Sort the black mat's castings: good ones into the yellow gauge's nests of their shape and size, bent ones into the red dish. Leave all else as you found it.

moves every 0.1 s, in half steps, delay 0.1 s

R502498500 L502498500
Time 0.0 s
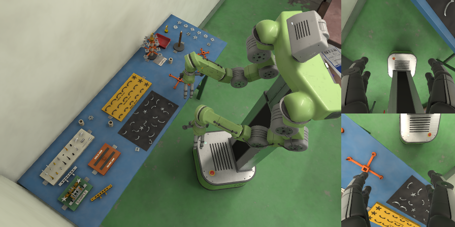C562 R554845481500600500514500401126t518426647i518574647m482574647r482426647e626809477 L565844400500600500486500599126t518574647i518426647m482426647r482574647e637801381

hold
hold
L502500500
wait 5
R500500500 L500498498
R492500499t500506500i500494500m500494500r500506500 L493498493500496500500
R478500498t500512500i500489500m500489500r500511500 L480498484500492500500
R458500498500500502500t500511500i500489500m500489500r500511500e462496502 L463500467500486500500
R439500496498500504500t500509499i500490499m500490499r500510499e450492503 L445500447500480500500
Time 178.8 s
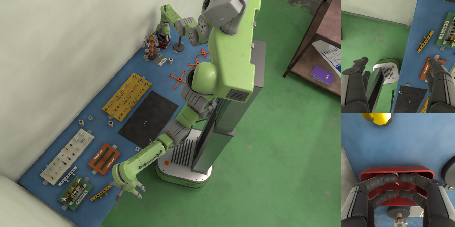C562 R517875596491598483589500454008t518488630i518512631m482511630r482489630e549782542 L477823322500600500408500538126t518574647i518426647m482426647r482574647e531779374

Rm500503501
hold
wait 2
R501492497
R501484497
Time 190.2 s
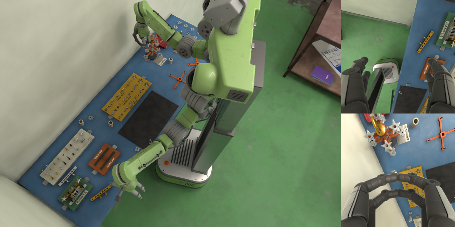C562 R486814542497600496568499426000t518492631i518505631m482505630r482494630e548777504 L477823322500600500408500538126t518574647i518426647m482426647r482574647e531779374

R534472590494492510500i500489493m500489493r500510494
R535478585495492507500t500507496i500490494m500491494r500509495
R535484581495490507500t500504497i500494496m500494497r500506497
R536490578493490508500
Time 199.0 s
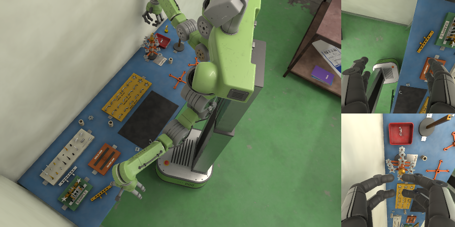C562 R498809570494599490590501456013t518485631i518515630m482515630r482486631e547766517 L477823322500600500408500538126t518574647i518426647m482426647r482574647e531779374

R460502422508494494500
R464508420509494496500
R465514417507492497500
R469520413507492497500
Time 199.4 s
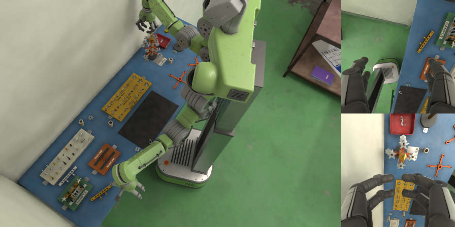C562 R490810553498600496592500460013t518485631i518515630m482515630r482486631e547770508 L477823322500600500408500538126t518574647i518426647m482426647r482574647e531779374

R470524406507490497500
R473526402505488497500
R474530395504486498500
R478534391504486498500
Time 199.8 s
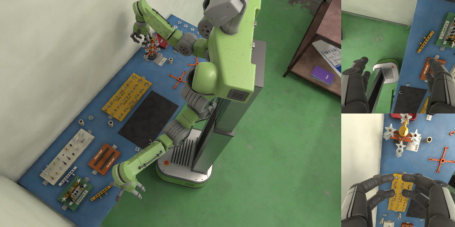C562 R483815533501600502595500467013t518485631i518515630m482515630r482486631e549775499 L477823322500600500408500538126t518574647i518426647m482426647r482574647e531779374

R484536388504484500500
R489534385503482501500
R495534383498480501500
R501534382496480500500
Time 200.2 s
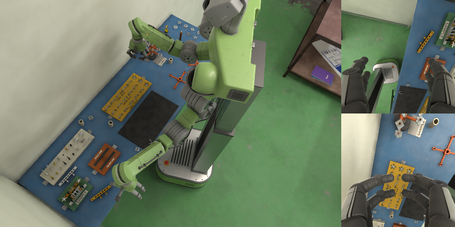C562 R480822513501600505597500478013t518485631i518515630m482515630r482486631e552779493 L477823322500600500408500538126t518574647i518426647m482426647r482574647e531779374

R508534383496478500500
R513536385494476501500
R516536386494476501500
R519534387492476502500
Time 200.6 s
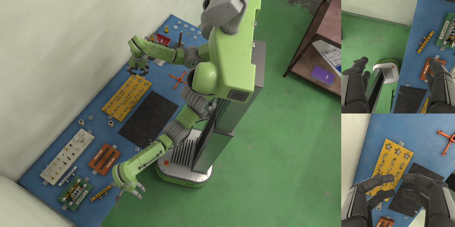C562 R482830485500600502600500495013t518485631i518515630m482515630r482486631e557785488 L477823322500600500408500538126t518574647i518426647m482426647r482574647e531779374

R523534387491474500500
R527534389491474500500
R528536391491474500500
R530538392491474500500
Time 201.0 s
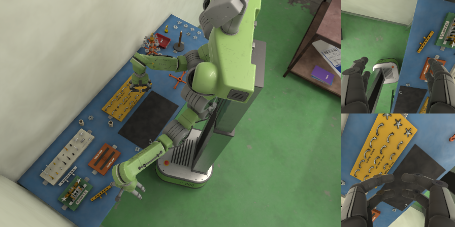C562 R487838462501600498599500514013t518485631i518515630m482515630r482486631e559790485 L477823322500600500408500538126t518574647i518426647m482426647r482574647e531779374

R531538394490474498500
R534540395490472498500
R533542398490472498500
R534544399490472498500
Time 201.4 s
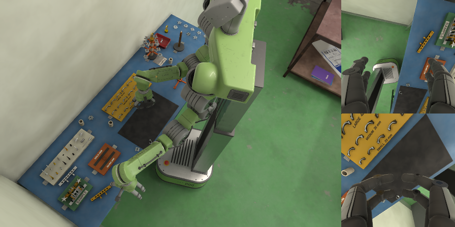C562 R493846440503600494595499533013t518485631i518515630m482515630r482486631e558793482 L477823322500600500408500538126t518574647i518426647m482426647r482574647e531779374

R533546402490472498500
R534546404490472498500
R533548407489474496500
R531550407491474495500
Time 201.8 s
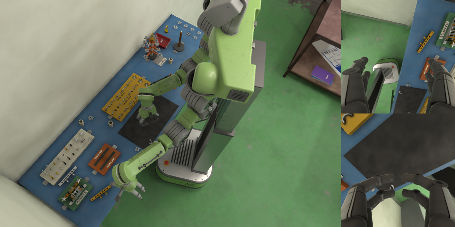C562 R499855422506599490587499548013t518485631i518515630m482515630r482486631e556795478 L477823322500600500408500538126t518574647i518426647m482426647r482574647e531779374

R529548413492474497500
R526544421492476497500
R522536436492482497500
R517528452495486498500
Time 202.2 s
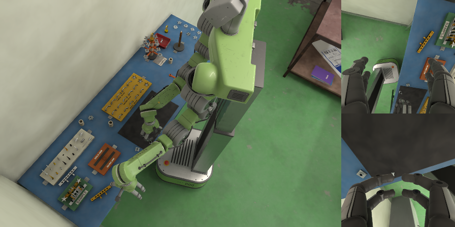C562 R506866403512598487577499564013t518485631i518515630m482515630r482486631e551796468 L477823322500600500408500538126t518574647i518426647m482426647r482574647e531779374

R512520470496490500500
R506512484
R504504494497498499500
hold
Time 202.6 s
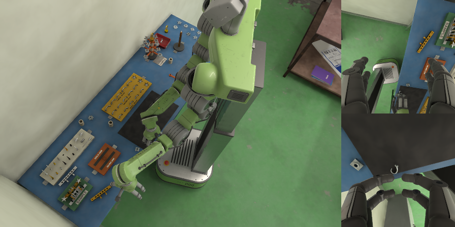C562 R508869399513598486574500567013t518485631i518515630m482515630r482486631e550795465 L477823322500600500408500538126t518574647i518426647m482426647r482574647e531779375

hold
R501500502
R501502502
R501508502
R502516504
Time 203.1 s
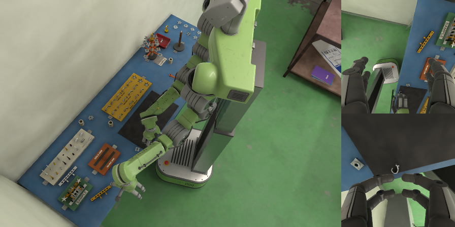C562 R507869398513598486574500568013t518485631i518515630m482515630r482486631e549795465 L477823322500600500408500538126t518574647i518426647m482426647r482574647e531779374

R502524504500502500500
R502524504
R501518502
R503512501
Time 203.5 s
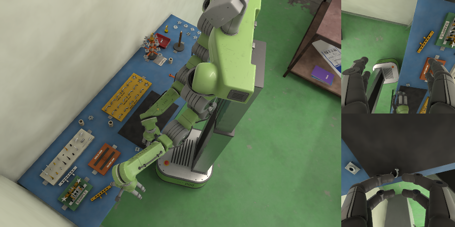C562 R507874399513598486574500567013t518485631i518515630m482515630r482486631e549796464 L477823322500600500408500538126t518574647i518426647m482426647r482574647e531779374

hold
hold
hold
Rt500505500i500495500m500495500r500505500
hold
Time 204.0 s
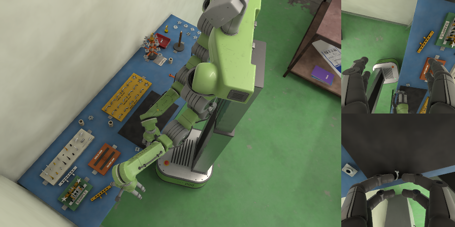C562 R507875399513598486574500567011t518487631i518514630m482514630r482486631e549796464 L477823322500600500408500538126t518574647i518426647m482426647r482574647e531779374

Rt500505500m500495500r500505500
Rt500504500i500495500m500495500r500505500
Rt500503500i500495500m500495500r500505500
Rt500504500i500495500m500495500r500505500
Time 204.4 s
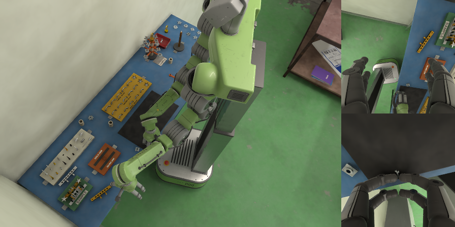C562 R507875399513598486574500567000t518492631i518508630m482508631r482493631e549796464 L477823322500600500408500538126t518574647i518426647m482426647r482574647e531779374

Rt500500499i500499499m500499499r500502499
Rt500503497i500494496m500494496r500506496
R502496504t500506496i500490494m500490494r500510494
R500488504i500491495
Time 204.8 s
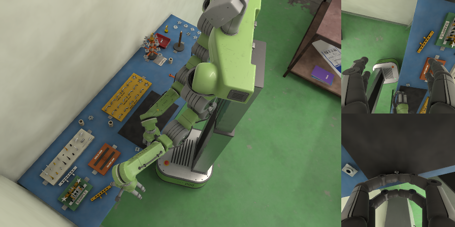C562 R507875399513598486574500567000t518493630i518507630m482506630r482495630e549796464 L477823322500600500408500538126t518574647i518426647m482426647r482574647e531779374

R495474518501504502500
R491458536501508502500t500506496i500490494r500509494
R483450557504514503500t500507496m500490495r500510494
R475446577506518504500t500507495i500488493m500489494r500511493
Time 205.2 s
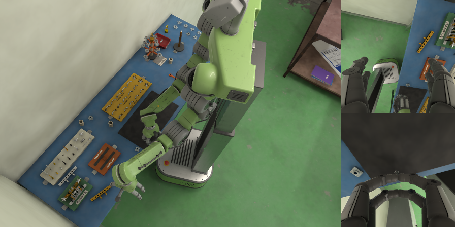C562 R506869403512598486577500564000t518493631i518507630m482506630r482495630e550796467 L477823322500600500408500538126t518574647i518426647m482426647r482574647e531779374

R470448590506520504500t500508494i500487492m500488493r500512492
R467452598506522504500
R466456601508524503500
R466456601508524503500
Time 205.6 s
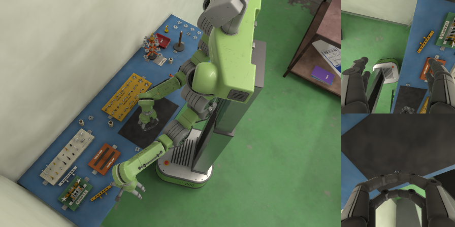C562 R498857424506599488587500550000t518493631i518507631m482505630r482495630e556796478 L477823322500600500408500538126t518574647i518426647m482426647r482574647e531779374

R466456601508524503500
R467458602508524503500
R466458605508522503500
R469458606510522502500
